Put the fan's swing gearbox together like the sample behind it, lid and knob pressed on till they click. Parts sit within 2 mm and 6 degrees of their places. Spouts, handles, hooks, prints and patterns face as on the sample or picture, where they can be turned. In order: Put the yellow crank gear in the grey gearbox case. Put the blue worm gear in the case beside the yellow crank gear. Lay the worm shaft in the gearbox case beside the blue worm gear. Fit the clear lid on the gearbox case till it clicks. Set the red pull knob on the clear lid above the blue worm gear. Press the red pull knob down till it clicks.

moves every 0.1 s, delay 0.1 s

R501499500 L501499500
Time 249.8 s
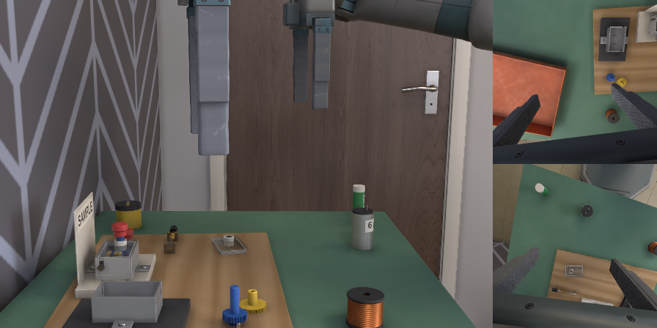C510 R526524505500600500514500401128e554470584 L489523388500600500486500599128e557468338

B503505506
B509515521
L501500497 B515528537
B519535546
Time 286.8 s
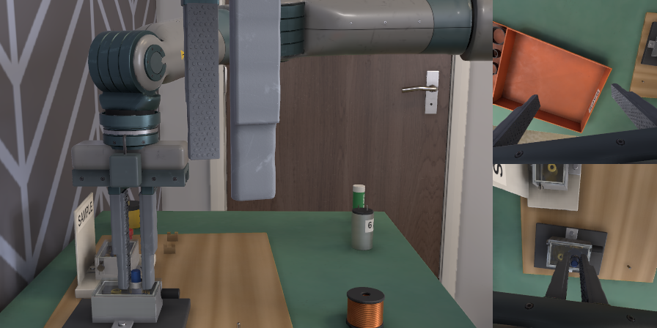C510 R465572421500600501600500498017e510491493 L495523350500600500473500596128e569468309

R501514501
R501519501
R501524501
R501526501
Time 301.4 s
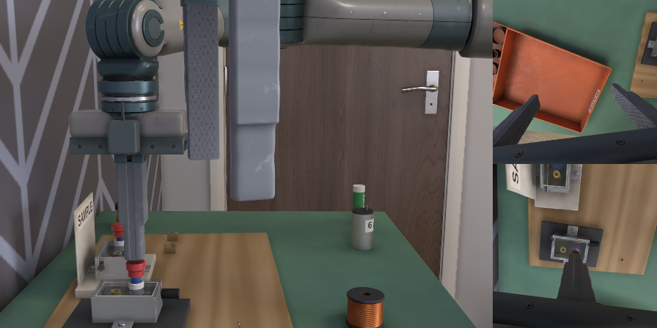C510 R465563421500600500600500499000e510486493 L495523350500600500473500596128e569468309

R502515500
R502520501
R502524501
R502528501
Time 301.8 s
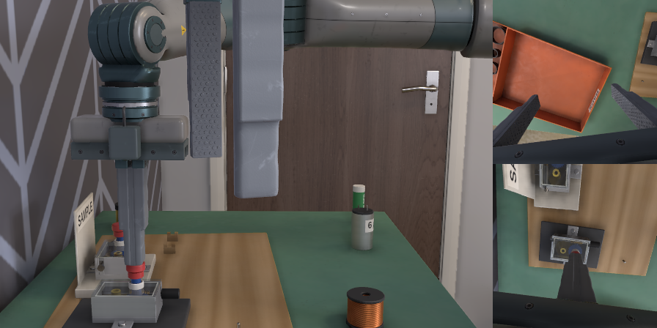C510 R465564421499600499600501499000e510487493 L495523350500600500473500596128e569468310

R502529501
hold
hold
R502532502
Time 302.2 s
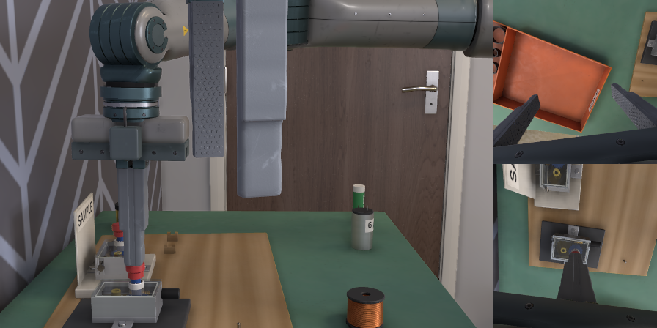C510 R465565421499600499600501499000e510488492 L496523350500600500473500596128e568469310

R502534502
R502535502
R498502500500500500510 L498501500
R498502500500500500505 L497502500
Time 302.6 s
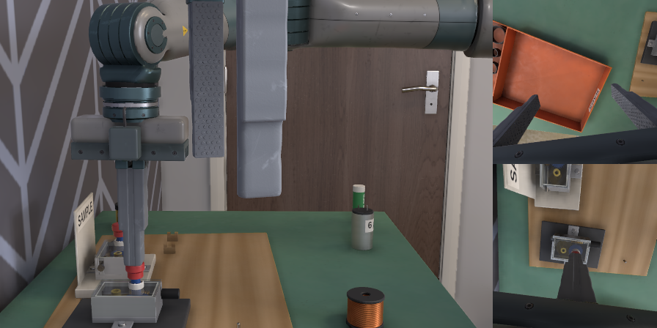C510 R465565421499600499600501499000e510488492 L496522350500600500473500596128e568469310

hold
hold
R501503501
R501500501
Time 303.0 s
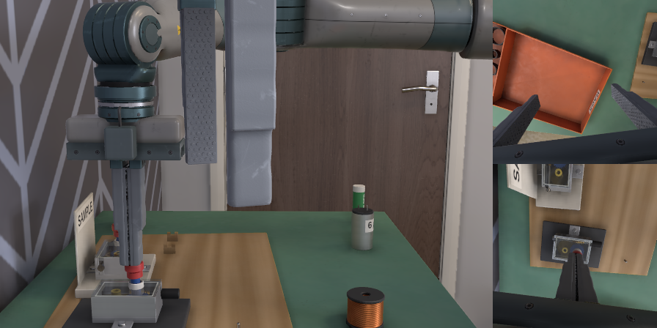C510 R464564421500600500600500499000e510487492 L494524350500600500473500596128e569469310

R501494501
R502483501
R503467502500500500500
R508455502500500500540
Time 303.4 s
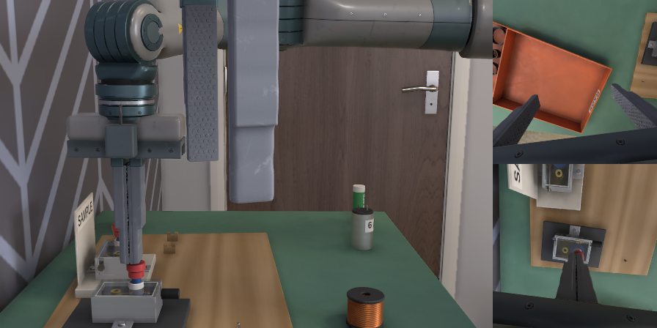C510 R464563421499600500600501499000e510486493 L494523350500600500473500596128e569469309

R515454504500500500540
R522463504500500499540
R524477504500500499530
R520489502
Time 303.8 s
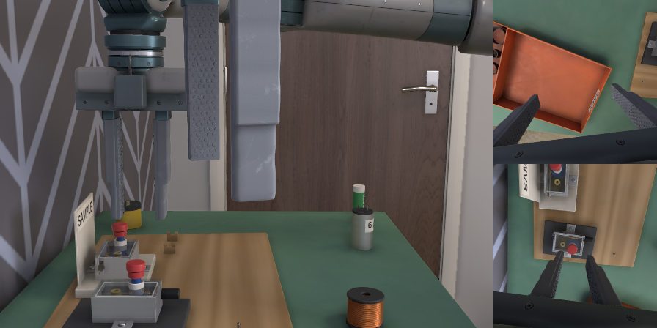C510 R468549422499600499600501498042e511479496 L495523350500600500473500596128e569469309

R513497502
R507499501
hold
hold
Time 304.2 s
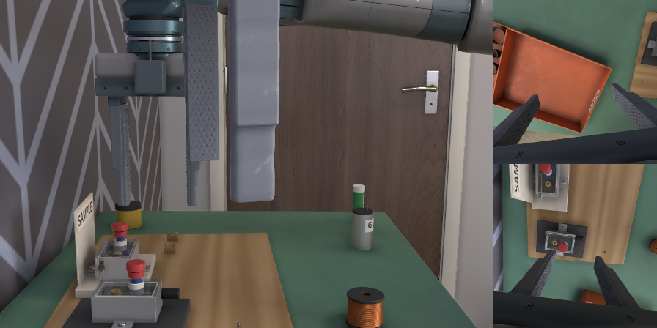C510 R472546422499600499600501498070e511477499 L495523350500600500473500596128e569469309

hold
hold
hold
hold
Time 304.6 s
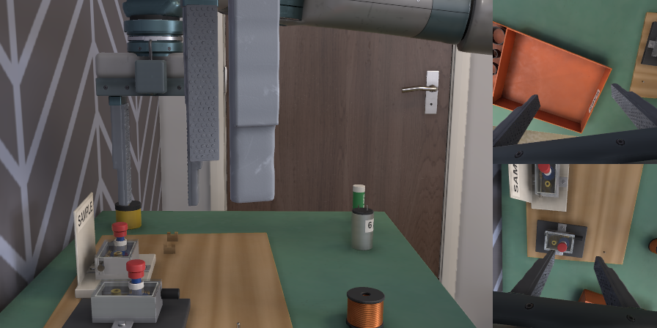C510 R473546422500600499600500498070e511477499 L495523350500600500473500596128e569469309

hold
hold
hold
hold
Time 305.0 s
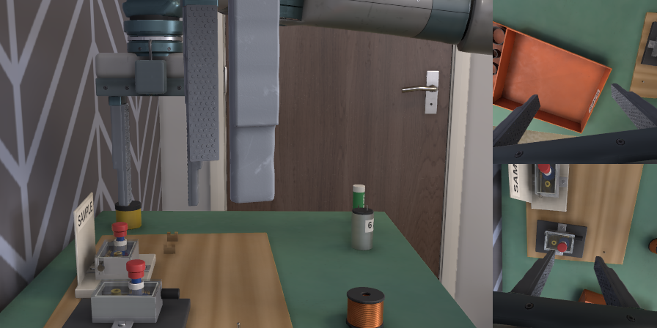C510 R473546422500600499600500499070e511477499 L495523350500600500473500596128e569469309

done
